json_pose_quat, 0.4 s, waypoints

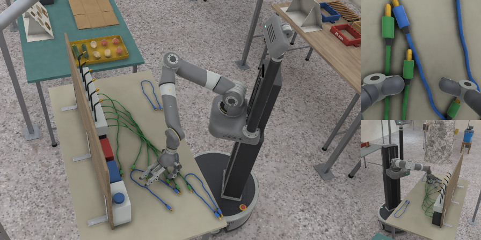R 351 425 818, 7 38 -92, 75 59 30, 47, tips 0 -35 157, 30 125 157, 0 35 161, -30 125 157. Base. Camera 231 1498 2454, 5 -68 -73, -98 -17 9
{"arm": {"position": [0.351, 0.425, 0.818], "rotation": [0.050, -0.412, -0.889, -0.193], "gripper": 0.047, "thumb": [0.000, -0.035, 0.157], "index": [0.030, 0.125, 0.157], "middle": [0.000, 0.035, 0.161], "ring": [-0.030, 0.125, 0.157]}, "base": [0.000, 0.000, 0.000]}

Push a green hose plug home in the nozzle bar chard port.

{"arm": {"position": [0.330, 0.411, 0.823], "rotation": [0.049, -0.411, -0.889, -0.196], "gripper": 0.052, "thumb": [0.000, -0.039, 0.160], "middle": [0.000, 0.036, 0.161], "ring": [-0.030, 0.124, 0.157]}}
